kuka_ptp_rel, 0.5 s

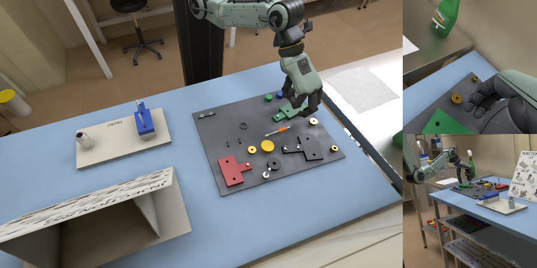R joints -50 10 101 -5 -74 8, 440 431 66, 0 0 -100, 75 66 0, 64, tips 19 15 149, 31 97 150, 8 98 150, -14 48 80. Torso joints 751. Base. Camera 936 246 600, -51 -14 -85, -20 98 -4

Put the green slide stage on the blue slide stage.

PTP_REL {A1 0.00, A2 -0.99, A3 -4.77, A4 -0.19, A5 5.74, A6 0.56}
GRIP(63.9)
